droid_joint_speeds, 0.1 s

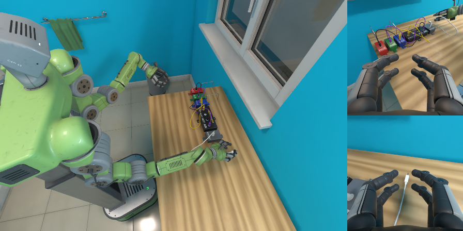R joints 16 -14 50 67 28 -51 87, 677 -320 67, 86 -6 -50, -7 -100 0, 28, tips 18 -22 147, 18 22 146, -18 22 147, -18 -22 147. L joints 34 -16 84 40 98 -120 58, 562 271 174, 51 -66 -55, -79 -61 0, 28, tips 18 22 147, 18 -21 146, -18 -22 146, -18 22 146. Torso joints 605. Base. Camera 232 -520 924, 26 54 -80, 88 -47 -3

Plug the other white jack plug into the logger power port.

[-0.03, 0.22, -0.17, -0.22, -0.06, 0.22, -0.08, 0.78, 0.000, 0.000, 0.000, 0.000, 0.000, 0.000, 0.000, 0.000, 0.000, 0.000, 0.000, 0.000, 0.00, 0.00, 0.00, 0.00, 0.00, 0.00, 0.00, 0.78, 0.000, 0.000, 0.000, 0.000, 0.000, 0.000, 0.000, 0.000, 0.000, 0.000, 0.000, 0.000, 0.000, 0.000, 0.000, 0.00]
